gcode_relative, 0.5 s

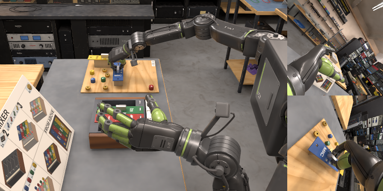R 654 -516 83, 6 -48 -88, 99 13 -1, 9, tips 15 33 124, 25 56 126, 6 58 125, -10 40 61, -21 40 55. L 470 254 419, 63 -77 9, -76 -64 -13, 96, tips 15 12 123, 21 -106 124, 4 -106 125, -13 -107 122, -28 -104 102. Base. Camera 378 760 782, 9 -83 -55, -99 -12 2

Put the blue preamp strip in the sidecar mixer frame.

T1 G91 G1 X-14.5 Y42.6 Z84.0 A1.3 B0.5 C5.8 S0.0
T1 M100 (ring) 0.1 0.5 -3.0
T1 M100 (little) -0.5 -0.1 -2.2
T2 G91 G1 X-0.4 Y-0.3 Z0.2
